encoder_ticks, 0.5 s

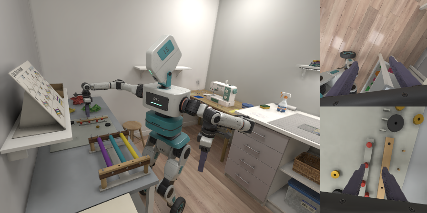R joints 106 98 -103 85 -92 90 7, 327 -636 89, 3 -1 -100, -33 -94 0, 44. L joints 123 97 -103 120 -83 109 -51, 301 451 173, 0 0 -100, 97 26 0, 80. Torso joints 322. Base. Camera 965 675 709, -74 -58 -35, -63 77 7
3254,3160,871,3017,998,3076,2130,44,3451,3155,873,3417,1101,3289,1473,80,322,0,0,2048

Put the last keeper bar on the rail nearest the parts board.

3218,3144,844,2919,1015,3033,2026,44,3450,3155,873,3417,1101,3289,1473,80,322,0,0,2048
